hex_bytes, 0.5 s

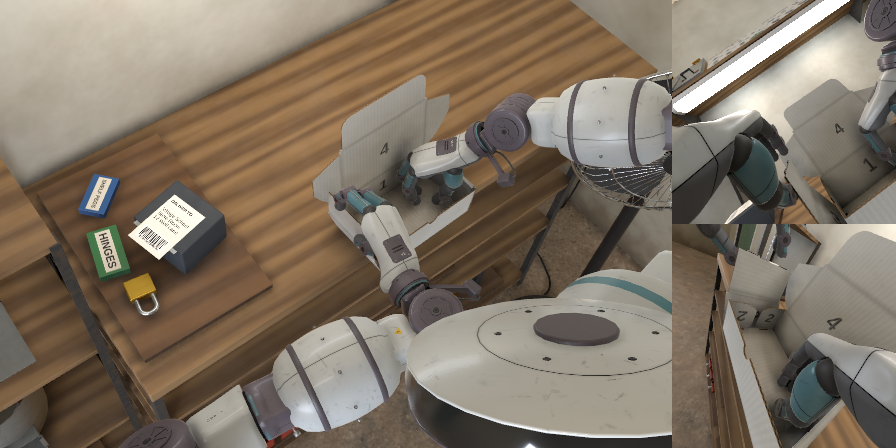R 244 1276 900, 0 100 0, -99 0 15, 20, tips 21 38 153, 30 78 154, 6 78 154. L 95 1145 751, -42 66 62, 32 75 -58, 52, tips 21 -22 153, 30 -94 155, 6 -94 155. Base. Camera 2158, 4 84 54, 100 -5 0

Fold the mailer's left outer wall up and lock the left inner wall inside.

800800800800800800EF680985E7E98017BC7EC8057D47F29F38098937A68D07D8938800800800800800800800800800800800800
